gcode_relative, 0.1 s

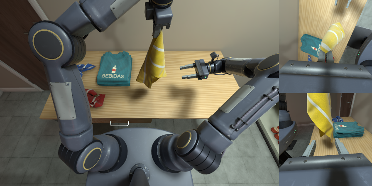R 473 -256 1072, 0 96 -28, 100 0 0, 59. L 462 -66 1322, 25 -1 -97, -96 -15 -25, 2. Base. Head 0 60. Camera 40 -2 1592, 49 0 -87, 0 -100 0

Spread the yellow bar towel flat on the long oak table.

T1 G91 G1 X-0.3 Y0.6 Z1.0 A0.5 B0.0 C0.0 S59.0
T2 G91 G1 X-0.1 Y0.1 Z-1.1 A0.7 B0.7 C-3.8 S0.0
